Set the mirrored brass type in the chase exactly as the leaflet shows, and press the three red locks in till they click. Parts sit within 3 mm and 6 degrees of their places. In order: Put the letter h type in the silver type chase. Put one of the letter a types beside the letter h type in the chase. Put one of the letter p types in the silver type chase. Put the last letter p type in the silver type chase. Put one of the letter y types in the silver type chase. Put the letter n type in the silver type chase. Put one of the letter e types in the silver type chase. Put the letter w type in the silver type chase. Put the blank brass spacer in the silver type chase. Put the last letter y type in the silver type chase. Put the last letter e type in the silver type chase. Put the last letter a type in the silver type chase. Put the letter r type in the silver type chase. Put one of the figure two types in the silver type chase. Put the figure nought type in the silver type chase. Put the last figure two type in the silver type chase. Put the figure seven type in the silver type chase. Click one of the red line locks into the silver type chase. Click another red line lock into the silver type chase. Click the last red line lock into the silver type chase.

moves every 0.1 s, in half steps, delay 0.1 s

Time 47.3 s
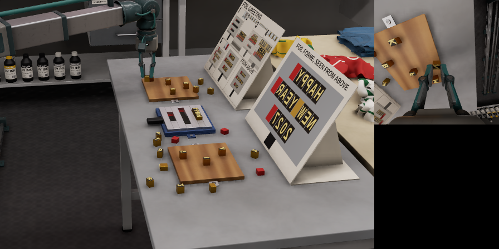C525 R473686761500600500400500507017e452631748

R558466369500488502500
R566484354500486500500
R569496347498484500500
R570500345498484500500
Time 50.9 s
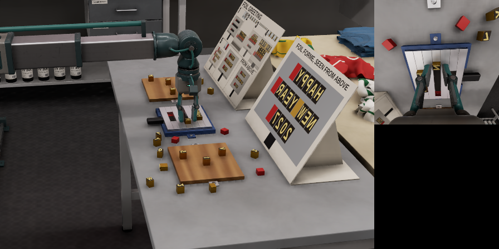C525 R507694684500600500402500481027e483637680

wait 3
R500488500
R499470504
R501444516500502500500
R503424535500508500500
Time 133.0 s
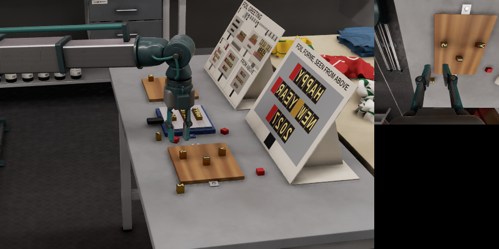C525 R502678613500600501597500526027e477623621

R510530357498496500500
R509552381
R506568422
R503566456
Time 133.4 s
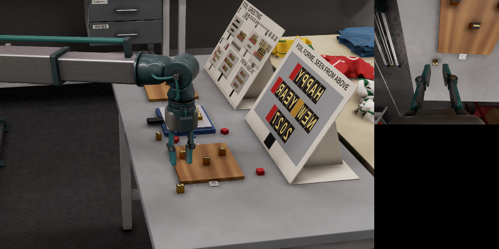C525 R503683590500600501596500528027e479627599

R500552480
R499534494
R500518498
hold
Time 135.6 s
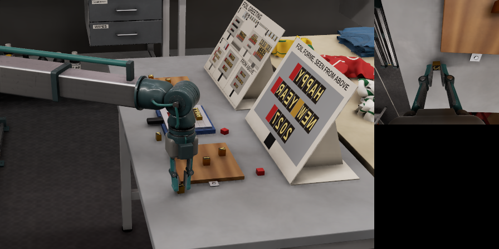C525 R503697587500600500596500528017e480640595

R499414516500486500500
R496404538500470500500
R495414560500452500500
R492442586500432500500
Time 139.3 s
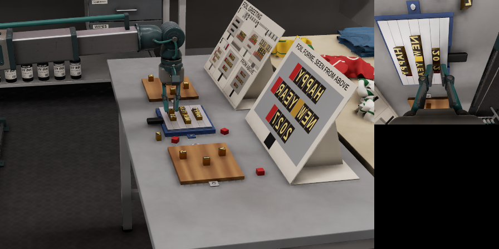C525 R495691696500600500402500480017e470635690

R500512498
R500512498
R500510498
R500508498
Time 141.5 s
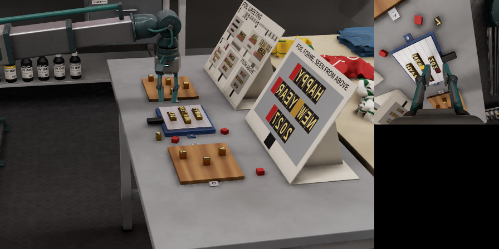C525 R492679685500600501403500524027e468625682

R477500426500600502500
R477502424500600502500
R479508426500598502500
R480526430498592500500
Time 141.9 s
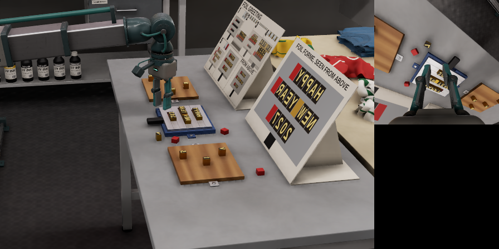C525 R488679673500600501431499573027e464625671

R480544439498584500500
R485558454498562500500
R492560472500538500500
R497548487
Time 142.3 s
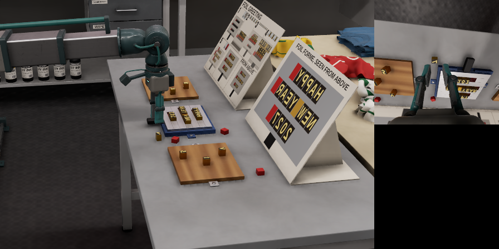C525 R485686663500600500470500595027e460630662

R499534496500506500500
R500518500
R500508500
hold
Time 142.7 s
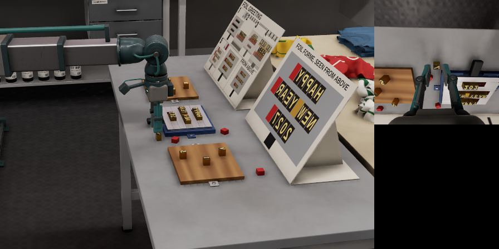C525 R485692662500600500474500597027e460636661

hold
hold
R500510500
R500518500
R500524500
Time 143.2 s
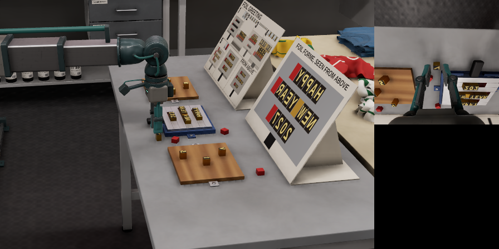C525 R485693662500600500474500597027e460636661

R500524500
R500518500
R500510500500500500480
R500504500
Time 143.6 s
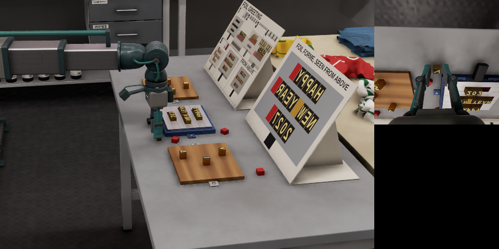C525 R485696662500600500474500597027e460640661

hold
hold
hold
hold
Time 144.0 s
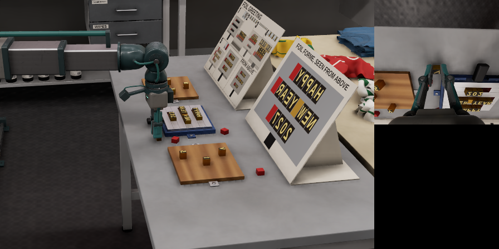C525 R485697662500600500474500597018e460640661

R500498500
R500488500
R500474502500502500500
R501446506500508500500
R503424513500516500500
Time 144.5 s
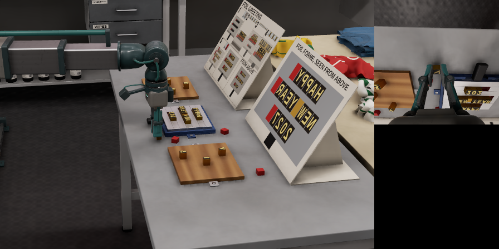C525 R485695662500600500474500597017e460639661

R506416528500536500500
R511422545500556500500
R514446560500574500500
R518470569500586500500
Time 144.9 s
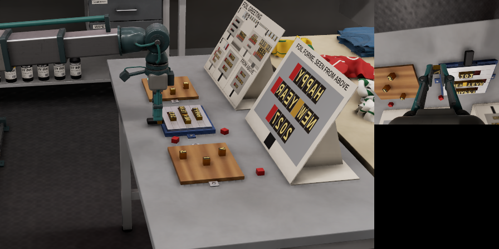C525 R485684665500600500486500599017e461628664

R519488574500592500500
R519496576502596500500
R518498577502596500500
R518500577502596500500
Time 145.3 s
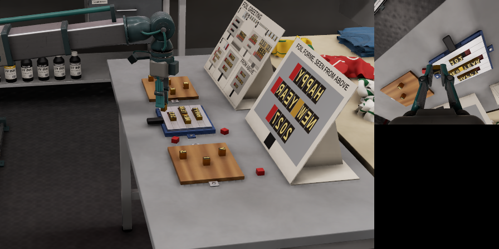C525 R489679678500600500541500591017e464624675

R518504577500596500500
R519508576500596500500
R516524571500590500500
R515540563500580500500
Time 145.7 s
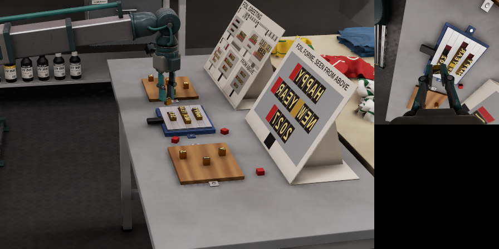C525 R492679691500600500583500556017e467625686

R511552545500558500500
R507554526500534500500
R502542511500516498500
R499528504
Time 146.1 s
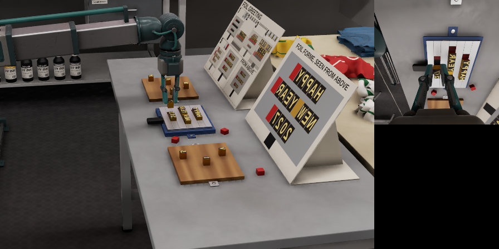C525 R494686699499600500598501522017e470631693

R500514502
R500506500
hold
hold
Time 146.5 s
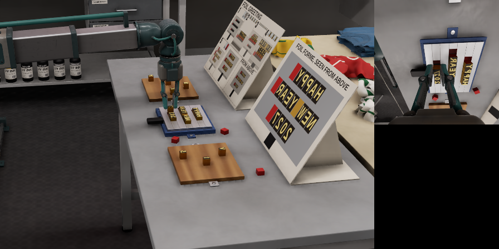C525 R494690700500600500598500519017e469634694

R500500500
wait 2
R500502498
R501504494
R501506494
R501508494
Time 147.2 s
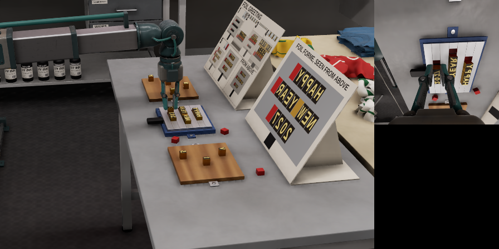C525 R494691699500600500598500520017e469635694

R500510498
R500512498
R500512498
R500510498
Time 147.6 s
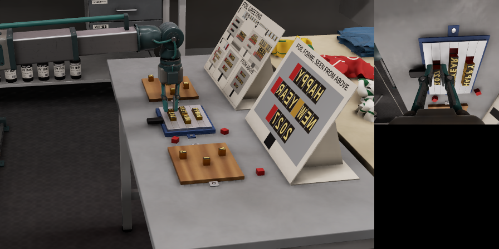C525 R494692699500600500598500520017e470636693

R500508498
hold
R500502500500500500510
hold
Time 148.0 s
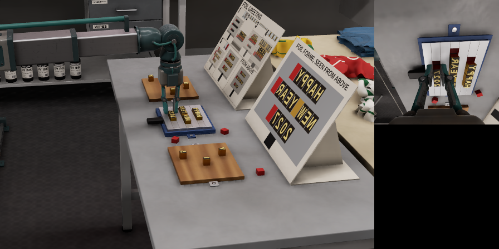C525 R494694698500600500598500520017e470637693

hold
hold
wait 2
R500486498
R500470498500498500500
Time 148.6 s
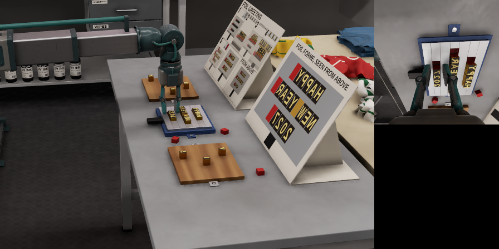C525 R494694699500600500598500520027e470637693

R500442492498490500500
R499424485496476499500
R502420472490454498500
R503432458487432495500
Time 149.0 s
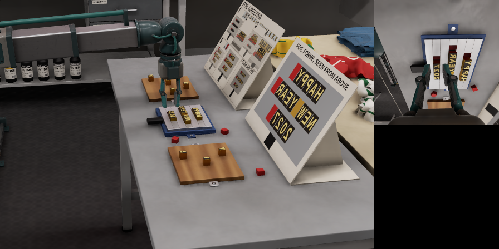C525 R494688698500600499597500522027e470631692

R505456446483416492500
R504478442484408488500
R505492440484404486500
R505498440487402485500
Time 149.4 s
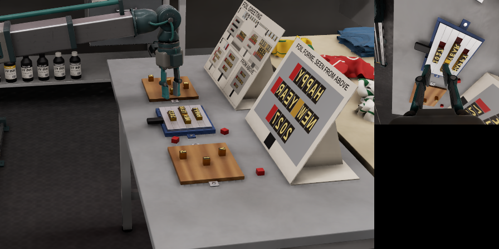C525 R495677691505600493582500557027e467623689

R504500442489402483500
R506500442492402482500
R506500442494402478500
R506500442496402479503
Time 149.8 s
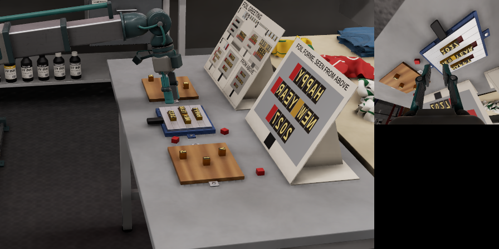C525 R496677680520598494533500595027e460624679

R504498442501402478500
R504498444502402480500
R504498444506402481500
R504500444508400481500
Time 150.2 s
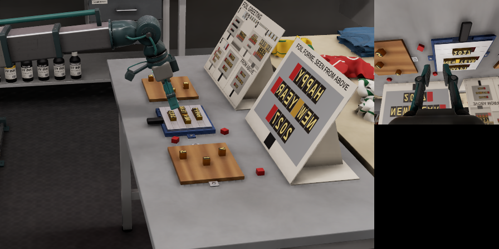C525 R496677670531595508477499597030e454626664

R502508443512400482500
R501518445514402483500
R500542451513412486500
R500562459513426488500
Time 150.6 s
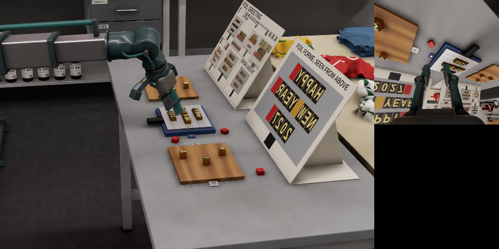C525 R497678661529590531428499570030e455629645

R500574471509448494500
R499570484505470497500
R500554492
R500534498500496500500
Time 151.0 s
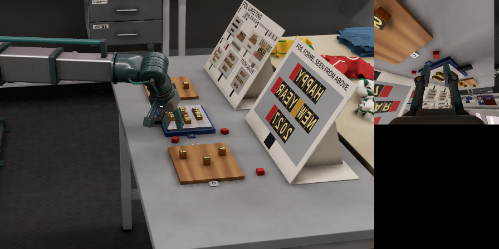C525 R497689655520587546409500541030e461640633

R500518500
R500508500
hold
hold
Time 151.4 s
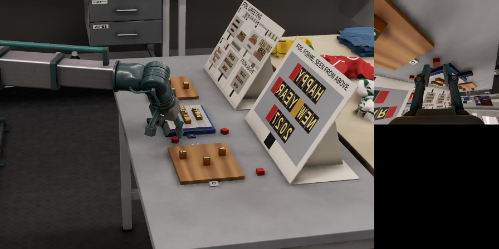C525 R497693655519587546408500539030e461643632

R500512500
R500522500
R500528500
R500526500
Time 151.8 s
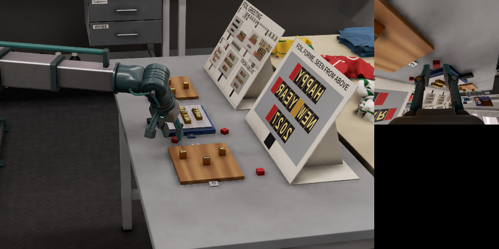C525 R497695655519587546408500539030e461645632

R500520500
R500514500500500500477
hold
hold
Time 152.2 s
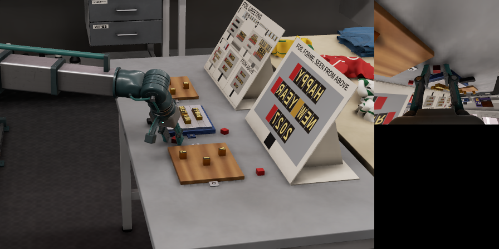C525 R497699655519587546408500539028e461648632

hold
hold
hold
R500498500
R500486500
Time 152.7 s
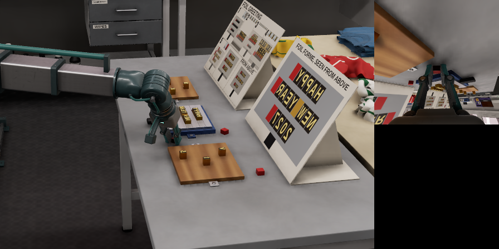C525 R497699655519587546408500539017e461648632

R500468502
R501436506496498501500
R503408515489496504500
R509398535476490509500
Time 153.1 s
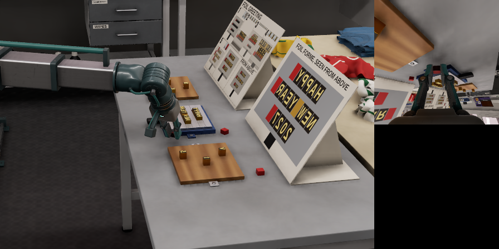C525 R497692656519587545408500539017e461644633

R513406554458484516500
R519438582438476522500
R526466600421470524500
R529488613411466522500
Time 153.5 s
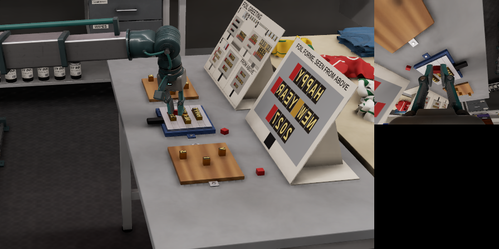C525 R499678665507597523404500529017e468627648

R532496617404464519500
R532496621401462514500
R534496622400462509500
R535496622401464504500
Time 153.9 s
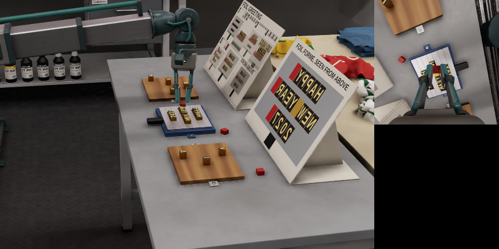C525 R504677684498595470400500509017e481624689

R536502620402464498500
R532520611411466494500
R528542598424470492500
R520560570446478493500
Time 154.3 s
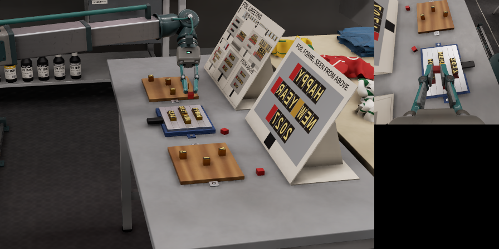C525 R510679703509566426401500488017e483638731

R512566541466488495500
R505556517484494497500
R501538506
R500522502
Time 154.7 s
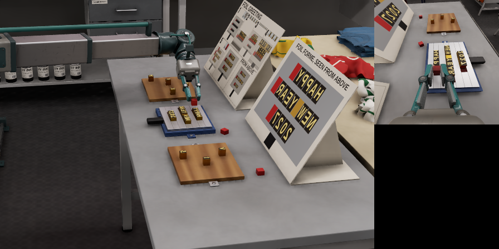C525 R512688711517550415402500481017e481657747

R500510500
hold
hold
hold
hold
